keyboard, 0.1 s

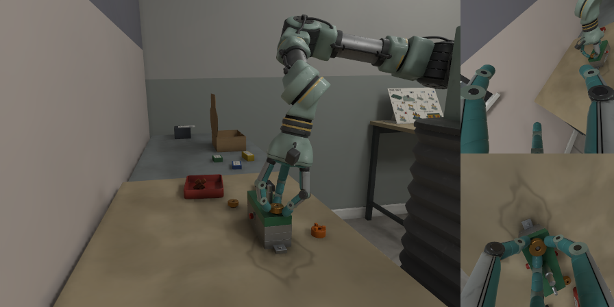R 92 248 583, -23 97 -8, -76 -12 64, 28, tips 0 -22 148, 19 11 147, -19 11 147. L 273 12 213, -89 11 44, 46 21 86, 142, tips 0 82 147, 71 -41 147, -71 -41 147. Base. Camera 337, 0 23 97, 100 2 0

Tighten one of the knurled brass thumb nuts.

R> a1 f1 w1 x17 thumb 0 7 -3 index -8 -5 -5 middle 8 -5 -5
